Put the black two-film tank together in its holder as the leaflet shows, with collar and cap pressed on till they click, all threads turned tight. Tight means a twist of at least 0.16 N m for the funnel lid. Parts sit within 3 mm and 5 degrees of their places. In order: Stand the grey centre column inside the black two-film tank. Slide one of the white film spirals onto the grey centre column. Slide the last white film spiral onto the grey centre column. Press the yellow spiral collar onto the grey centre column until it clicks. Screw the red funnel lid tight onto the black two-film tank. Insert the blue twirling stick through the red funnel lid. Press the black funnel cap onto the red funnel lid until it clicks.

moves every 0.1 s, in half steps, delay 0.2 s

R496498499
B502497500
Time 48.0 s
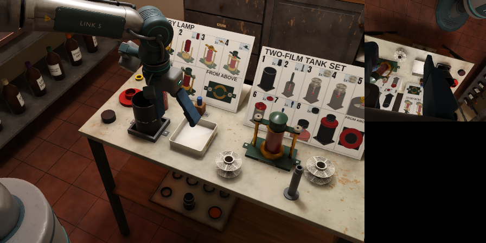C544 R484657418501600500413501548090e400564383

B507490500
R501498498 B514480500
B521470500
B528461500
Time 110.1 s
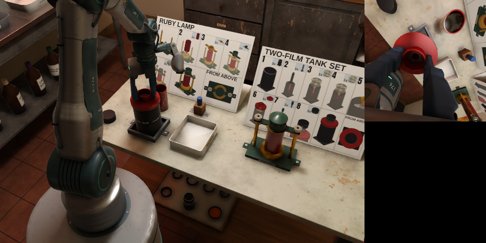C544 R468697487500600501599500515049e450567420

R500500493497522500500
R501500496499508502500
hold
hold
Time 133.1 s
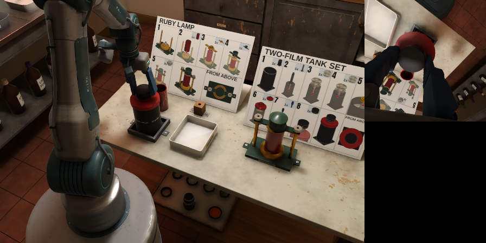C544 R455693488501600500402501522056e444566418

R501506498
R501502498
R500500497500500503512
R501498496
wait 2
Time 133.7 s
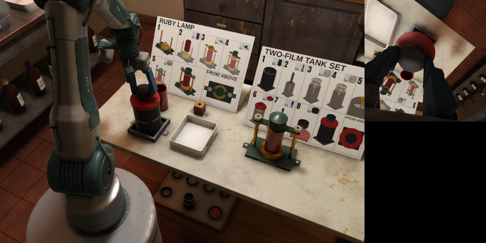C544 R455693488500600500402500522056e444566418

hold
hold
R498486499
R496470499500500500512
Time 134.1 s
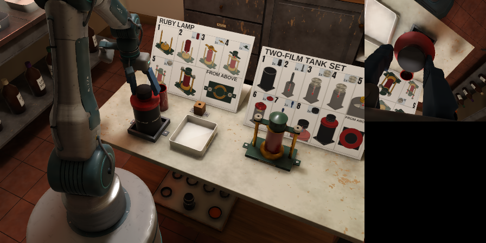C544 R455693488499600500402499522068e444566418

R496446499
R497428498
R500412497
R501410498
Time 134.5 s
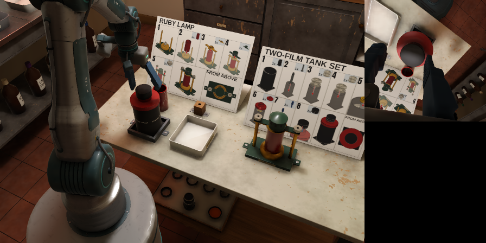C544 R454683488500600500402500522080e443564412

R501428498
R501452498
R501474498
hold
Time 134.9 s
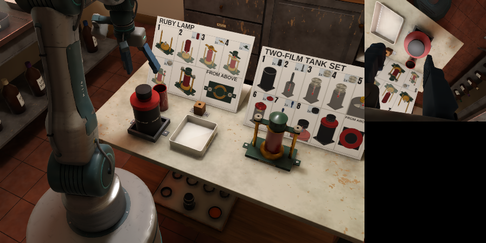C544 R454669488500600500402500522080e442562405

hold
hold
hold
hold
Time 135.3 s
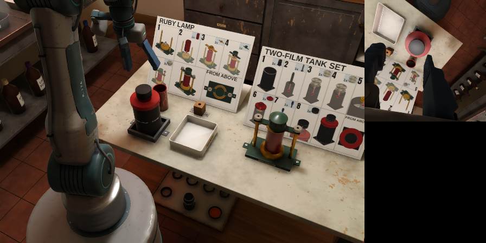C544 R454667488499600500402500522080e442561404

hold
hold
hold
hold
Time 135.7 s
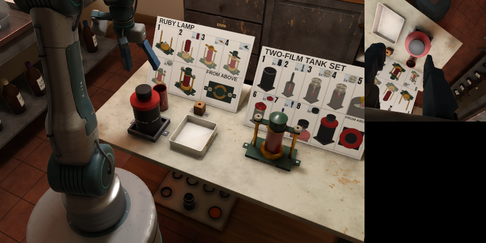C544 R454667488499600500402500522080e442561404

hold
hold
hold
hold
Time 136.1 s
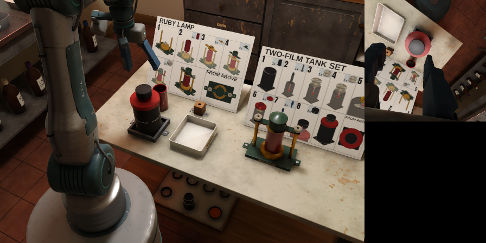C544 R454667488499600500402500522080e442561404

done
